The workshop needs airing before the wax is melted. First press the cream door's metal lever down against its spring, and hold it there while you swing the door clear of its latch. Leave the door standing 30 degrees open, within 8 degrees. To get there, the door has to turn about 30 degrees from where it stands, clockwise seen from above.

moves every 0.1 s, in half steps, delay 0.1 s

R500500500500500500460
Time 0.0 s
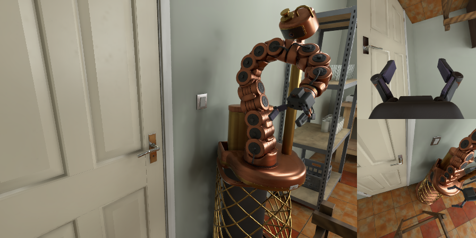C514 R590546418430561463544495410096e613480489

R490500502497504499460
R473502501492512495460
R456502503487520492460
R444504505484528491462
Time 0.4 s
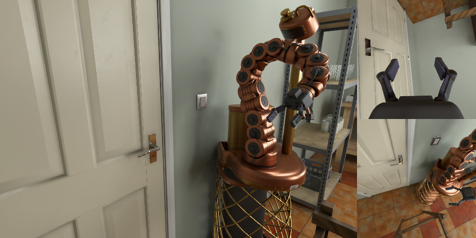C514 R586546418429561465538491408080e613480490

R440504505481530490500
R436504506480530490500
R435504508480532492500
R436506506478532493500
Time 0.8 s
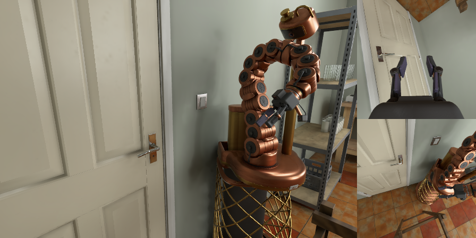C514 R573547420427562472516476404046e613481490

R439508507478530493500
R438508510478530493500
R438510510479530495500
R436510512480532497500
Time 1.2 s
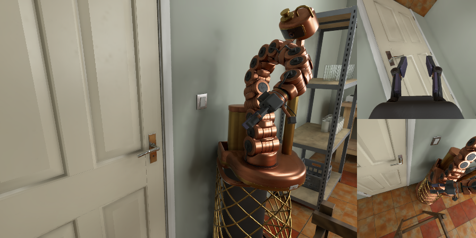C514 R560549421425563480492461408046e615482487

R436510512477532495500
R437512514477530495500
R438512516478530497500
R438512516477530500500
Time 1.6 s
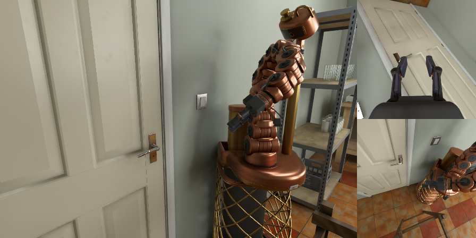C514 R546552424423563488470448420046e616483480

R438514516476530498500
R438516518476530498500
R437516519477530500500
R438516518477530500500
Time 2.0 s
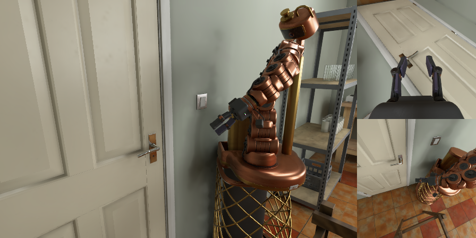C514 R533555428422562495453436439046e616485472

R438518518477528500500
R439518520475528501500
R440518522475528501500
R440520522475528501500
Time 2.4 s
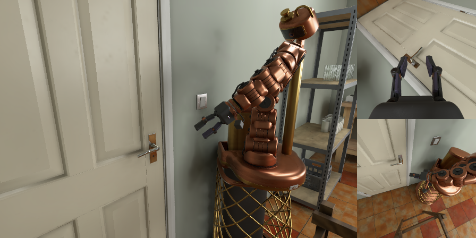C514 R519558432422562502442428463046e612488462

R438522522475528501500
R440522522473528501500
R441520525473528501500
R440520524473526501500
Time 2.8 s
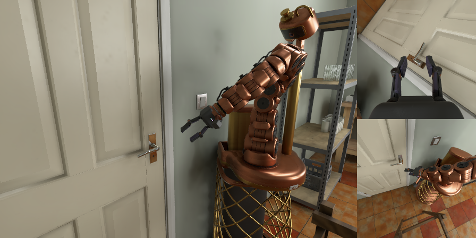C514 R506563437423563506437423490046e604490453

R440522524473526501500
R440522524471526502500
R440522524471524502500
R441522525471524502500
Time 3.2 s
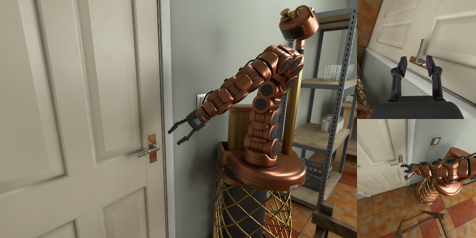C514 R494567443424564509438424518046e592493448

R442524523471524502500
R443526525470524500500
R449524525473522501500
R456518520477518502500
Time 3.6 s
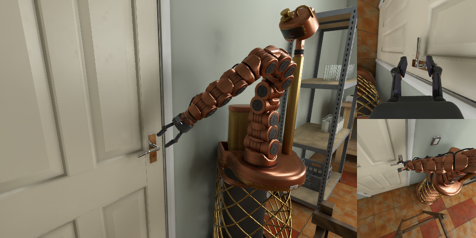C514 R481573449426566509444431545046e578495447

R471512513484512502500
R484508508492506501500
R494504502496502501500
hold
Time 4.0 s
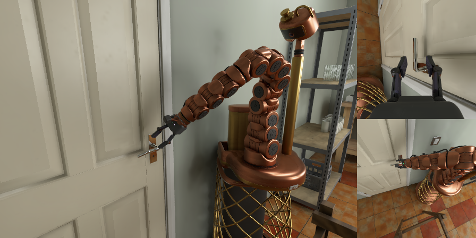C514 R476575451426566508448435556046e571496448

hold
R498502501
R484518502
R467536501
R449552501
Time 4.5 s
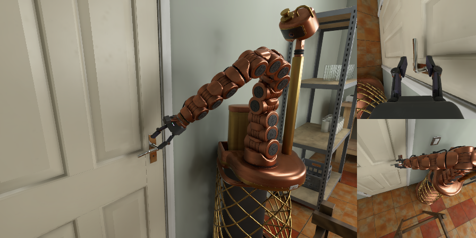C514 R474576451426566508448435556046e569497447

R442554504
R444552505
R453542504498500501460
R467532501500500500460
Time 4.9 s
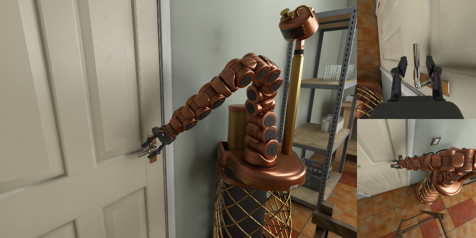C514 R463588452426567508448435556046e555506443

R477522502500500500460
R490508502499500503462
hold
R500500500500500500500
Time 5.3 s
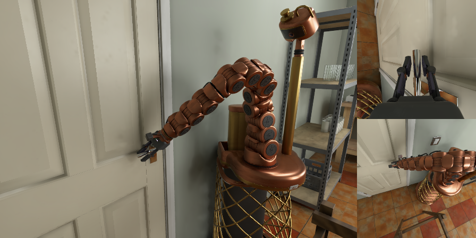C514 R457593453426567508448436556021e549510442

hold
R500502500501500497500
R501508502508500493500
R503516501515500484500
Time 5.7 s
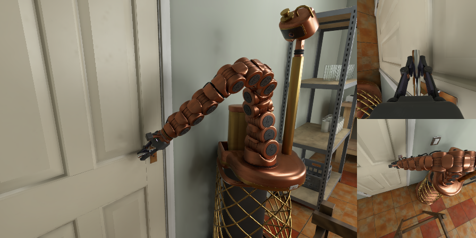C514 R457592453426567508448436556015e548510442

R503526503522500477500
R504530505525498474500
R507534508526498472500
R508532510528500471500
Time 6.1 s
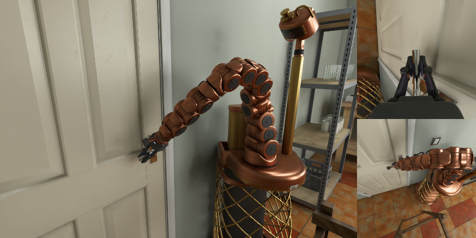C514 R458596453437575519439437547014e543508442

R510532511527500469500
R511532513527500469500
R513528512524498472500
R513526508521498475500
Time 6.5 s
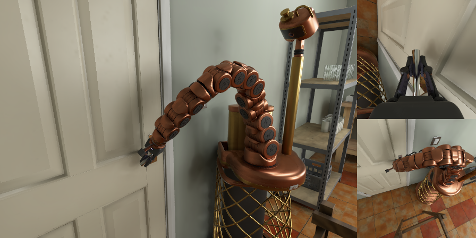C514 R460601455454582534426443536015e534510441

R518520498515500482500
R522514486507502489500
R528510471502504495500
R534508460501506497500
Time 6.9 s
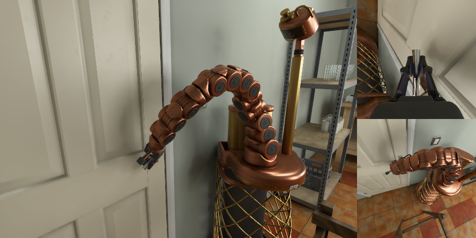C514 R463604454464582544420448531015e530513437

R542508447499508498500
R548508434497510499500
R549506423494510502500
R547502417491512505500
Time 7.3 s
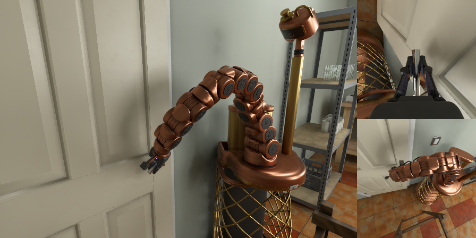C514 R471604443467582547423448537015e536514428

R543500412489512510500
R540498409488512513500
R535496407486512515500
R533496408487512517500
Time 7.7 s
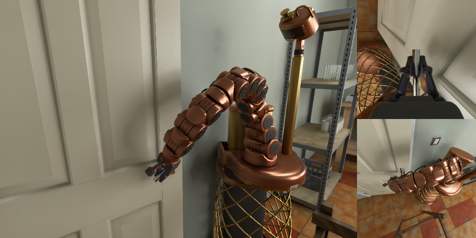C514 R480603424465582545433444548015e545515417

R528496407487512517500
R526494406487514517500
R523492405487514517500
R521494405487512517500
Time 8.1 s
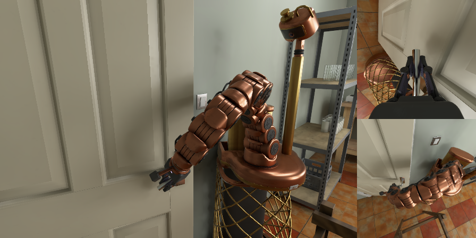C514 R486600405459580543447440560014e553518408

R517496411489510517500
R513494419488510519500
R508492433488508519500
R506492445490506519500
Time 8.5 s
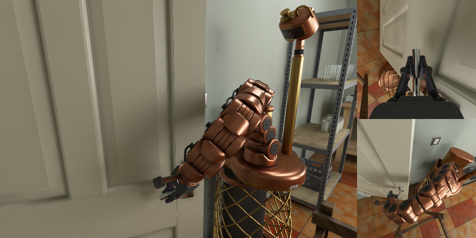C514 R490598386452577542462439570015e556524400

R502492459490502519500
R501490468492500518500
R500490481493500515500
R499490485493500515500
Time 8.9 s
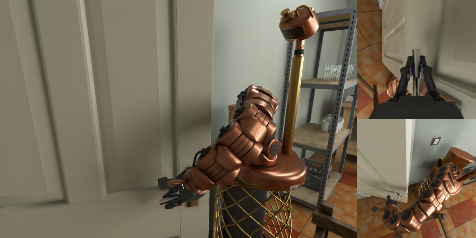C514 R491595377443572540474439575014e559528396

R498492490494500513500
R498494494493500509531
R499496496496498506500
R499496498497498503500
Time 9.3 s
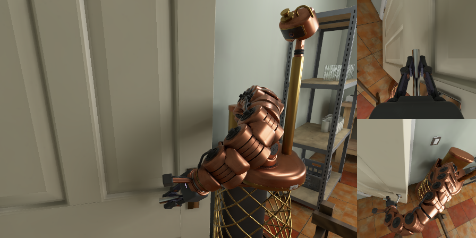C514 R491593375437568537481440578015e563528396

hold
hold
R499502498500500500500
hold
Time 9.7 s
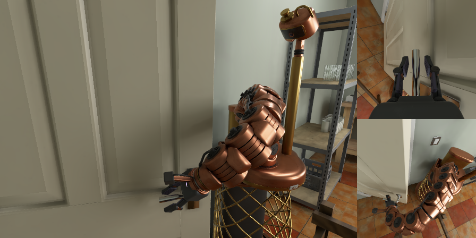C514 R491593375436568536481441578043e564528396

hold
hold
R514486493500500500510
R531470485
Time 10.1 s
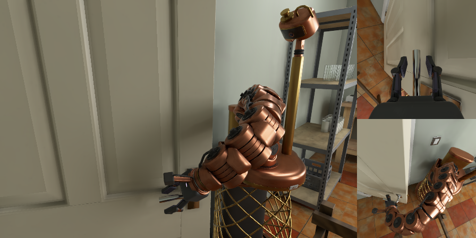C514 R491593375436568536482441578046e564528396

R544454476
R547448472
R549448472
R546454473
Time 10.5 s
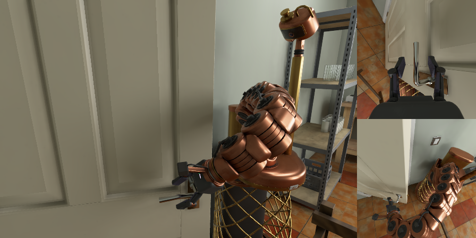C514 R500583370435568536481441578056e569524396

R534466481
R521476486
hold
R502498499
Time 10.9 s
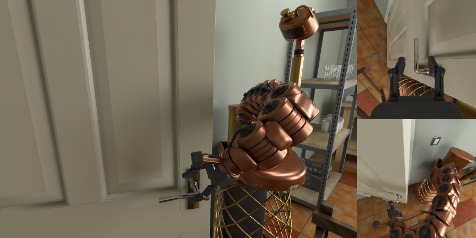C514 R507576366435568536481441578056e573522395

hold
hold
hold
hold
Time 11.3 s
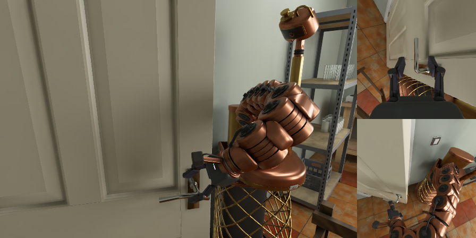C514 R507576366436568536482441578056e573522395

hold
hold
hold
hold
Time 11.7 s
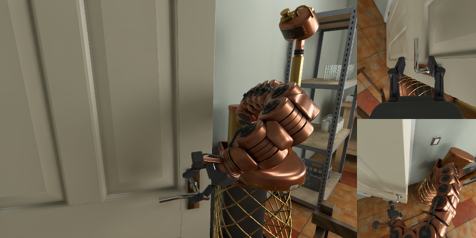C514 R507576366436567536482441578056e573522395

done
